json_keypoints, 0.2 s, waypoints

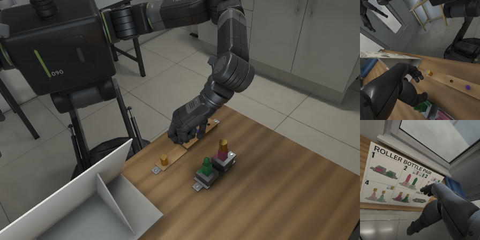R 453 -138 284, 0 0 -100, 100 0 0, 96, tips 15 -12 123, 21 106 124, 4 106 125, -13 107 122, -28 104 102. L 485 267 121, 0 0 -100, 21 98 0, 36, tips 15 -21 124, 24 -72 125, 6 -72 125, -10 -41 66, -21 -39 60. Base. Camera 944 115 641, -70 20 -69, 35 93 -9
{"right": {"points": [453.0, -137.5, 403.8, 394.8, -137.6, 283.9, 510.8, -137.7, 283.7], "thumb": [14.9, -12.0, 123.1], "index": [21.1, 105.6, 124.2], "middle": [4.0, 106.3, 125.3], "ring": [-12.5, 106.7, 121.6], "little": [-28.1, 104.4, 102.2]}, "left": {"points": [485.6, 267.1, 241.2, 491.2, 294.0, 121.1, 479.4, 239.7, 121.2], "thumb": [14.8, -21.3, 124.0], "index": [24.0, -71.9, 125.1], "middle": [6.0, -72.0, 125.1], "ring": [-9.8, -40.6, 66.1], "little": [-21.0, -39.2, 59.8]}, "base": [0.0, 0.0, 0.000]}

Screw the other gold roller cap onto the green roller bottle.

{"right": {"points": [453.4, -137.8, 403.0, 395.0, -137.9, 283.2, 511.0, -137.9, 282.8]}, "left": {"points": [478.9, 253.3, 234.9, 479.5, 280.6, 114.9, 477.7, 225.3, 115.0], "thumb": [14.7, -21.2, 124.0], "index": [23.9, -72.0, 125.1], "middle": [6.0, -72.1, 125.1], "ring": [-9.9, -40.6, 66.3], "little": [-20.7, -39.2, 59.8]}}
